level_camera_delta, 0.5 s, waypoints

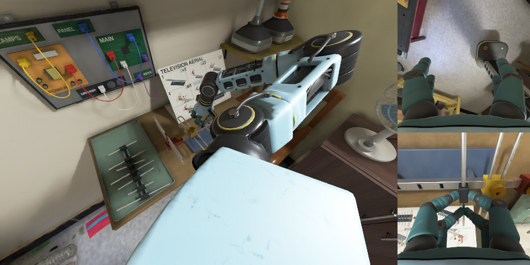R 8 499 469, -15 98 16, -81 -3 -59, 9, tips 19 -13 129, 19 13 130, -19 5 130, -19 -4 130. L -409 303 -374, 0 100 0, 41 0 91, 112, tips 19 66 131, 19 -66 131, -19 -66 131, -19 66 131. Base. Head -66 52. Camera 1415, 0 79 62, 100 0 0

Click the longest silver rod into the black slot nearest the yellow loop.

R500513500500500501491t500527485i500458466m500461466r500539465 L500500500500500500500 B500500500
